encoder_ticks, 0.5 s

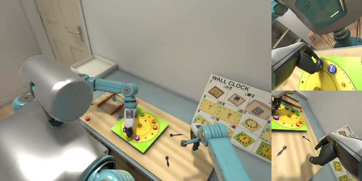R joints 133 80 -121 122 89 -50 9, 474 -303 149, 1 0 -100, 83 56 1, 19, tips 15 23 124, 15 71 125, 6 44 74. L joints 86 19 -82 94 109 -79 -67, 391 -7 69, 0 -1 -100, 75 66 0, 10, tips 15 -30 124, 16 -65 125, 6 -45 63. Torso joints 228. Base. Camera -8 -421 801, 58 52 -62, 64 -77 -4
3563,2958,672,3437,3062,1474,2146,19,15,23,124,15,71,125,6,44,74,3024,2261,1120,3121,3293,1155,1284,10,15,-30,124,16,-65,125,6,-45,63,228,0,0,2048

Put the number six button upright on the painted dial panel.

3563,2958,672,3437,3062,1474,2146,18,15,23,124,15,70,125,6,43,74,3014,2244,1112,3094,3287,1140,1248,0,16,-41,121,17,-53,122,6,-45,63,228,0,0,2048
